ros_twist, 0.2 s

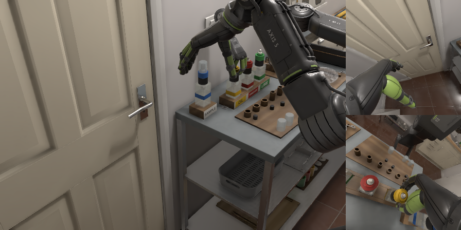R 565 -249 163, 18 -9 -98, -87 45 -20, 36, tips 15 21 124, 23 73 125, 6 71 126, -10 43 56, -22 41 50. L 463 339 442, 0 0 -100, -100 0 0, 96, tips 15 12 123, 21 -106 124, 4 -106 125, -13 -107 122, -28 -104 102. Base. Camera 190 1091 831, 38 -75 -54, -90 -42 -4

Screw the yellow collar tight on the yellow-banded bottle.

right_twist: {linear: {x: -0.002, y: -0.002, z: -0.002}, angular: {x: -0.05, y: 0.02, z: -1.98}}
right_gripper: {position: 0.020}
right_thumb: {thumb_x: -0.003, thumb_y: 0.010, thumb_z: -0.005}
right_index: {index_x: -0.002, index_y: -0.011, index_z: 0.001}
right_middle: {middle_x: 0.001, middle_y: -0.009, middle_z: 0.000}
right_ring: {ring_x: 0.000, ring_y: 0.000, ring_z: 0.000}
right_little: {little_x: 0.000, little_y: 0.000, little_z: 0.000}
left_twist: {linear: {x: 0.000, y: 0.000, z: 0.000}, angular: {x: 0.00, y: 0.00, z: 0.00}}
left_gripper: {position: 0.096}
left_thumb: {thumb_x: 0.000, thumb_y: 0.000, thumb_z: 0.000}
left_index: {index_x: 0.000, index_y: 0.000, index_z: 0.000}
left_middle: {middle_x: 0.000, middle_y: 0.000, middle_z: 0.000}
left_ring: {ring_x: 0.000, ring_y: 0.000, ring_z: 0.000}
left_little: {little_x: 0.000, little_y: 0.000, little_z: 0.000}
cmd_vel: {linear: {x: 0.000, y: 0.000}, angular: {z: 0.00}}
